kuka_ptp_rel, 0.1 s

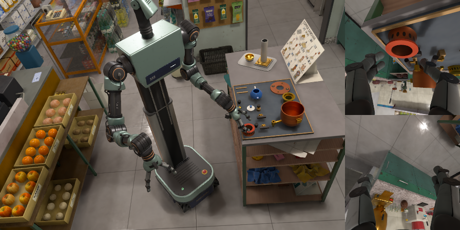R joints 14 28 109 29 -104 -81, 521 -351 1142, 29 0 -96, 0 100 0, 126, tips 0 -75 146, 12 74 147, -12 74 147. L joints -17 0 102 -25 -53 -48, 442 316 937, 53 34 -78, -54 84 0, 77, tips 0 48 146, 12 -47 147, -12 -47 147. Torso joints 945. Base. Camera 1241 -537 2268, -64 30 -70, 58 80 -19

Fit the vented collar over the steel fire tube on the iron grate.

L: PTP_REL {A1 0.09, A2 0.13, A3 -1.48, A4 -0.18, A5 1.83, A6 0.41}
L: GRIP(77.3)
